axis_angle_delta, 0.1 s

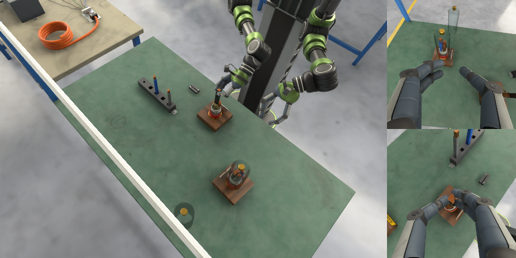R 481 66 198, 42 -45 -79, -73 -69 0, 4, tips 0 -11 144, 12 8 146, -12 11 147. L 502 318 283, 77 2 -64, 4 -100 0, 29, tips 0 24 146, 12 -22 146, -12 -23 146. Base. Camera 1062 469 1039, -37 -35 -86, -72 69 3

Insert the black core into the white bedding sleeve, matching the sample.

right position: 0.0 -0.1 -3.1; rotation: 0.76 -0.65 0.01 0.1; gripper: 0.0; thumb: 0.0 2.7 -1.5; index: 0.0 -2.6 -1.5; middle: 0.0 -3.0 -1.8
left position: 0.0 0.0 0.0; gripper: 2.9; thumb: 0.0 0.0 0.0; index: 0.0 -0.1 0.0; middle: 0.0 0.0 0.0
base: 0.0 0.0 0.0
